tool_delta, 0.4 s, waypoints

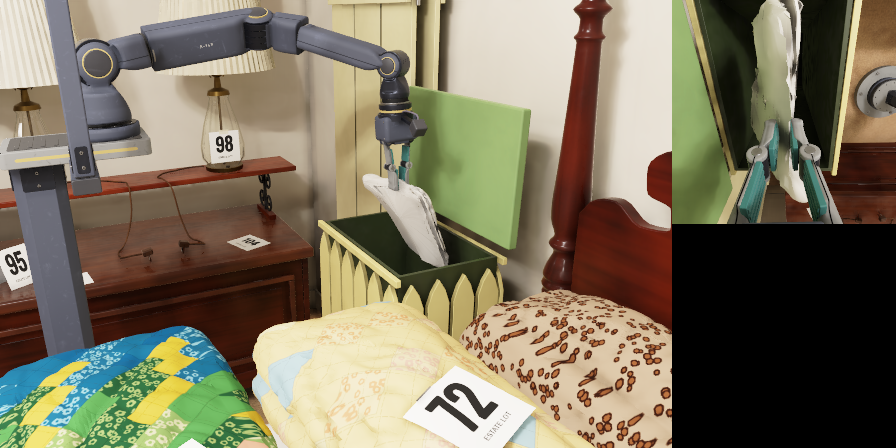R 118 334 1184, 5 100 -3, -92 4 -40, 11. Camera 1218, -1 33 94, 100 2 0

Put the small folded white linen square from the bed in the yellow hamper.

R488503652509510500495
